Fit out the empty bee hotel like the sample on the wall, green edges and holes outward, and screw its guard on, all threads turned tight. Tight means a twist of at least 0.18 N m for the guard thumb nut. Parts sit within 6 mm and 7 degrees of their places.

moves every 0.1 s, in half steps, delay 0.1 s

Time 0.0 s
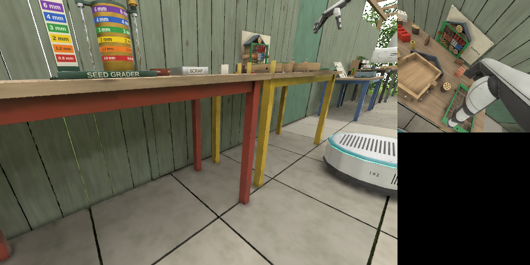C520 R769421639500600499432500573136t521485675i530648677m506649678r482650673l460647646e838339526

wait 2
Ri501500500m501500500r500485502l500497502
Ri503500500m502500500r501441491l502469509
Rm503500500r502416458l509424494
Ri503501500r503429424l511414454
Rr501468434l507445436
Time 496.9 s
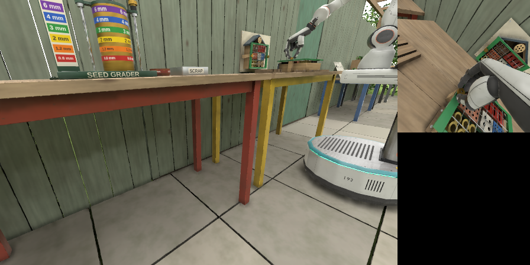C520 R684474597498600502427497569017t522548676i534585678m508586678r486561580l469559572e790369522

R501500498501534498500
R501500498501536498500
R501500498501546498500
R500500500501562498500t500514496m500490496
R500500500501572498500
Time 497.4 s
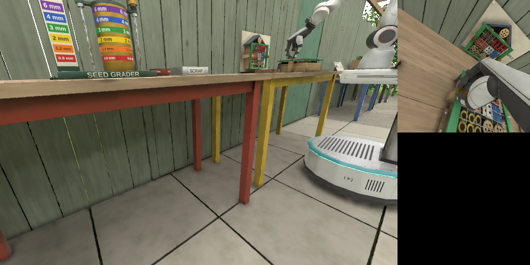C520 R684474597499600503455497589017t522548676i534585678m508587678r486561580l469559572e788368525

R500498500500580497500
R499500502500588497500
R499500502500594497500
R500500500500596497500
R500500500498596496500
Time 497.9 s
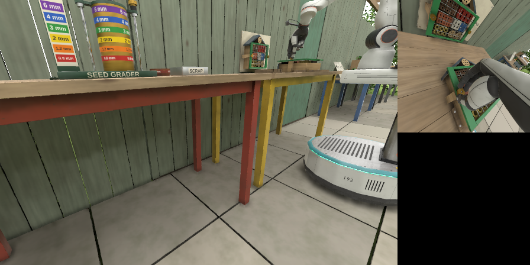C520 R684474598502600503531496595017t521547676i534584678m509585678r486561580l469559572e767369533

R502500501498596496500
R502500501498598496500
R502500501497596498500
R503502502498596499500
R503502502498596499500
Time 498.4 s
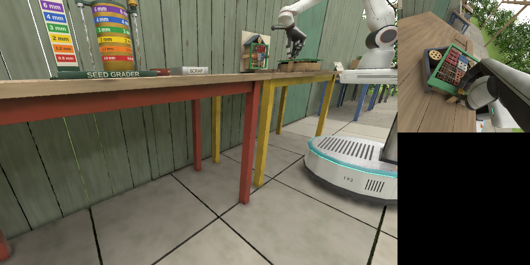C520 R684473598506600500594495535016t521547676i534584678m509585678r486561580l469559572e742378545

R504500501497590500500
R504500501497580500500
R503500500497550500500i499495498m500492496
hold
hold
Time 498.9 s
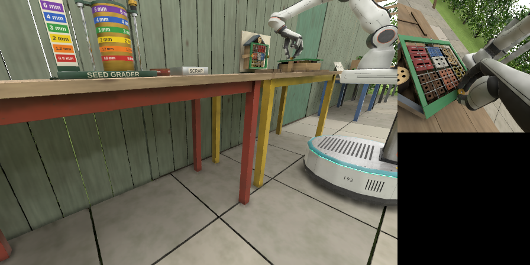C520 R683473598506600496593494463016t520547676i533583677m509585678r486561580l469559572e733386557

Rt502510497i500498499m499495497r500501499
Rt502511497i499497499m499494498
Rt501506499i500498500m500497499
Rt499500500i500499500m501500500r500499500
Rt499499500i500501500m501501500
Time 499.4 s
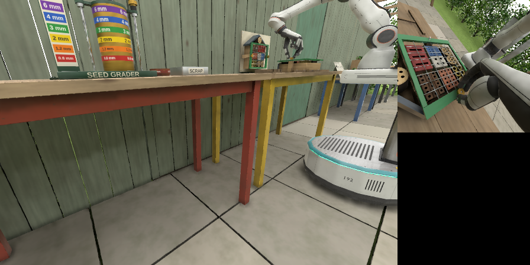C520 R683473598505600495593494463017t521546676i534584677m508585677r486562579l469559572e734386557

R503500500t499499500m500502500
Rt500498500i499502500m500502500
Rt500498500i500503500m500503500
Rt500494499i500508500m500507500r500500504l501498505
Rt501496500i500508500r500498505l500498504
Ri500505500r500495507l501497508
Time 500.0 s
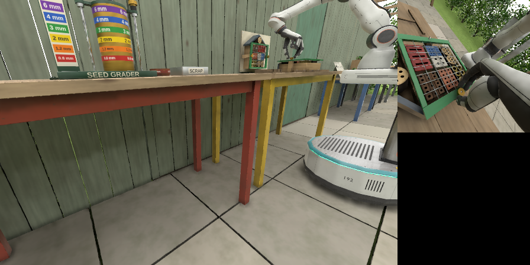C520 R683474598505600495593494463029t520541676i534591678m509592677r486560582l469558574e734386557

Rr500498508l501499505
R503498500500482500500r500499506
R501496498500448503500m500500501r500501505l501500502
R501496496500418503500l500500502
R501494496502402501500r500500503l500500502
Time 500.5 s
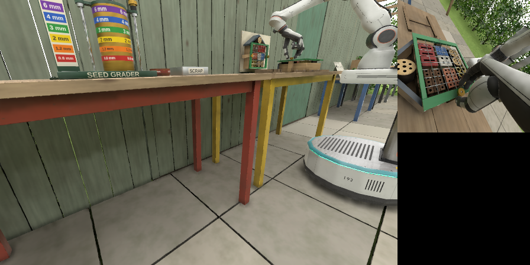C520 R683473598504600496599495487033t521539677i534594678m509594678r486557592l470556581e734384554

R502496497502396501500l500500503
R502496497503394502500
R502496497503394502500
R503496495503394502500
R505496496502396501500
